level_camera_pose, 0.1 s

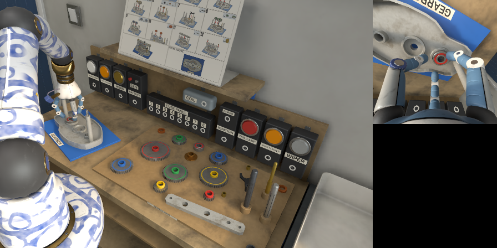R -410 621 973, -1 100 4, -57 -4 82, 46, tips 0 -24 146, 30 17 147, -29 17 147. Base. Camera 685, 4 55 84, 100 -7 0
R397655493499600504443496582046t500500500i500500500m500500500 B500500500

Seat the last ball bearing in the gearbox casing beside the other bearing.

R406651491505600502437502578078t500479501i514508500m486508500
